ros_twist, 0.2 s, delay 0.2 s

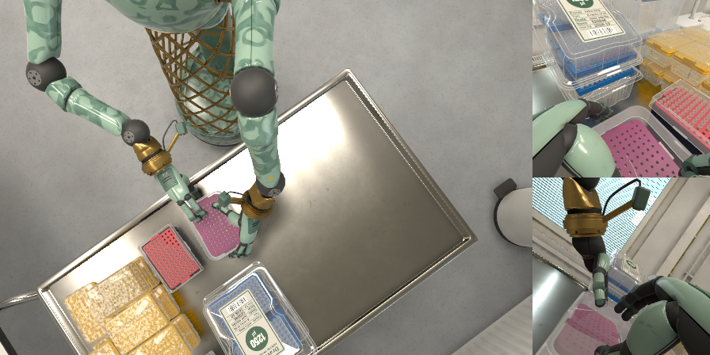R 467 123 943, 34 51 -79, 70 42 57, 42, tips 12 12 104, 18 67 105, 4 67 105. L 514 183 933, 12 -69 -71, -84 -45 29, 81, tips 13 20 98, 17 -98 99, 3 -99 100. Camera 472 277 1887, -9 -2 -100, -17 99 -1

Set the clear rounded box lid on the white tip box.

right_twist: {linear: {x: -0.001, y: -0.013, z: -0.032}, angular: {x: 0.16, y: 0.02, z: -0.04}}
right_gripper: {position: 0.039}
right_thumb: {thumb_x: 0.000, thumb_y: 0.000, thumb_z: 0.000}
right_index: {index_x: 0.000, index_y: 0.000, index_z: 0.000}
right_middle: {middle_x: 0.000, middle_y: 0.000, middle_z: 0.000}
left_twist: {linear: {x: 0.003, y: -0.008, z: -0.020}, angular: {x: 0.17, y: -0.02, z: 0.01}}
left_gripper: {position: 0.081}
left_thumb: {thumb_x: 0.000, thumb_y: 0.000, thumb_z: 0.000}
left_index: {index_x: 0.000, index_y: 0.000, index_z: 0.000}
left_middle: {middle_x: 0.000, middle_y: 0.000, middle_z: 0.000}
